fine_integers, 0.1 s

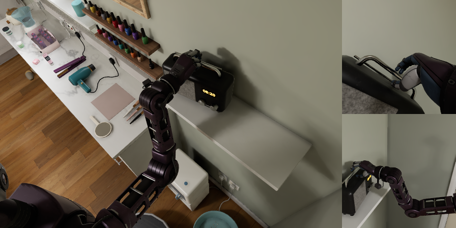R 665 -175 180, 79 -19 -58, 56 -16 82, 25, tips 12 22 104, 19 59 105, 5 60 105, -9 34 53, -18 33 48. Camera 193 -436 711, 42 37 -83, 48 -86 -14
66469,-17474,18011,18166,13987,7487,2529,1209,2153,10406,1943,5934,10490,492,5950,10452,-877,3404,5293,-1813,3316,4817

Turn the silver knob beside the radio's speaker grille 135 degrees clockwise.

66541,-17498,17948,18177,13994,7472,2306,1232,2151,10408,2039,5687,10576,491,5666,10534,-881,3333,5521,-1767,3308,4917
